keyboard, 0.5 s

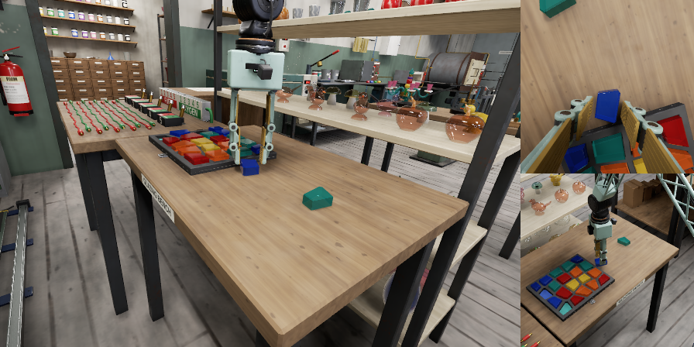R -13 223 668, 0 100 0, -98 0 -19, 55. Camera 1073, 2 38 92, 100 -6 0

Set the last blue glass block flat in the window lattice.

> f10 x6
